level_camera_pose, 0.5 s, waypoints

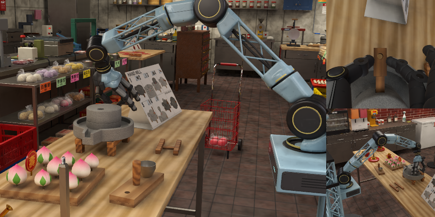R -199 375 1734, 19 86 48, 96 -6 -26, 22, tips 0 -25 175, 30 94 177, 0 21 178, -30 94 177. Camera 539, 1 22 97, 100 -3 0
R450594683519586548596494474022t500500500i500500500m500500500r500500500

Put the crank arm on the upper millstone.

R450594683519586548596494474007t500514496i500501500m500477491
